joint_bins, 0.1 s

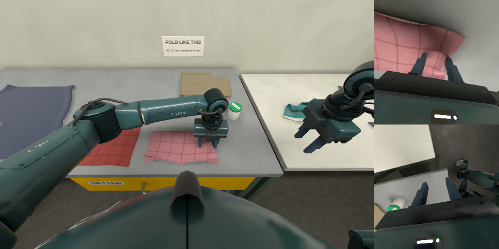R joints 94 81 -94 122 -90 89 -50, 359 -352 973, 1 0 -100, -100 -1 -1, 44. L joints 70 0 -86 77 -109 89 -106, 428 -80 859, -1 0 -100, -5 -100 0, 48. Torso joints 405. Base. Head 0 48. Camera 108 0 1331, 67 0 -74, 0 -100 0

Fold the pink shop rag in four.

128 128 128 128 128 128 128 102 127 128 127 127 127 127 128 111 128 128 128 128 128 128
